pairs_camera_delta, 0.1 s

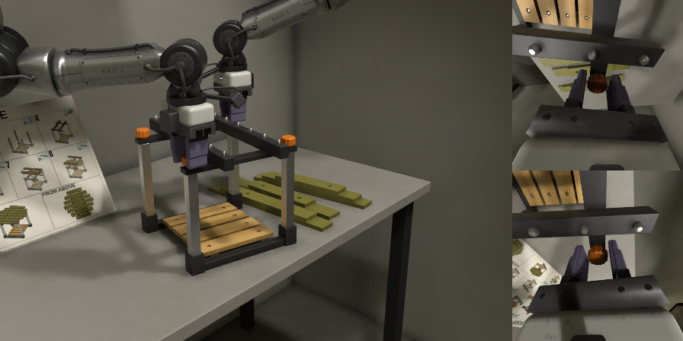R -120 -24 1060, 1 94 35, 65 26 -72, 35. L -53 -129 1346, 1 94 35, -47 -30 83, 35. Base. Camera 1317, -1 -94 -35

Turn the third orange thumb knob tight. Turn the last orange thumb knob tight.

R: position x=+0 y=+0 z=-1 rotation rx=-0.3 ry=-27.8 rz=-10.2 | L: position x=-1 y=+0 z=+0 rotation rx=-0.7 ry=-28.0 rz=-10.6 | base forward=+0 left=+0 turn_left=+0.0
